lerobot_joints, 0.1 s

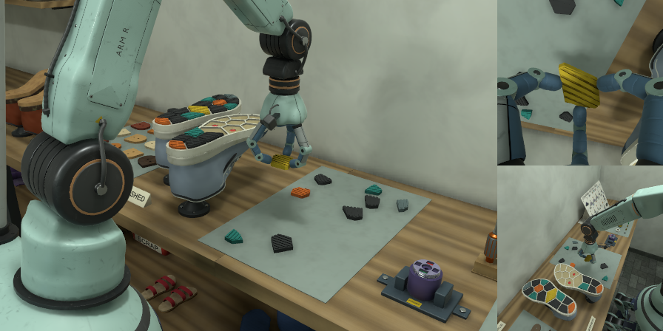R joints 0 7 115 0 47 -85, 395 -1 132, 0 -1 -100, 8 100 -1, 44, tips 0 -31 134, 26 15 133, -24 13 132. Torso joints 184. Base. Camera -301 -620 542, 63 66 -41, 72 -70 0
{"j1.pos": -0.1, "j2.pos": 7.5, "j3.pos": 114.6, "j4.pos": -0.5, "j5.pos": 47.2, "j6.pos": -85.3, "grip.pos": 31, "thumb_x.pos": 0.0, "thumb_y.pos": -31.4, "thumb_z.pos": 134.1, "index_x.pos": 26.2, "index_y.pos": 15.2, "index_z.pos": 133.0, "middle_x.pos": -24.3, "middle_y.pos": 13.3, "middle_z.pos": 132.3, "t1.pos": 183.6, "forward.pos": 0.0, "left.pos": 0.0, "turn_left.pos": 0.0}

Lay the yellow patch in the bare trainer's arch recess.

{"j1.pos": -6.1, "j2.pos": 4.2, "j3.pos": 113.4, "j4.pos": -1.1, "j5.pos": 52.1, "j6.pos": -92.5, "grip.pos": 20, "thumb_x.pos": 0.0, "thumb_y.pos": -25.7, "thumb_z.pos": 131.4, "index_x.pos": 16.2, "index_y.pos": 9.1, "index_z.pos": 128.0, "middle_x.pos": -16.7, "middle_y.pos": 10.3, "middle_z.pos": 129.0, "t1.pos": 183.6, "forward.pos": 0.2, "left.pos": 0.1, "turn_left.pos": 0.0}
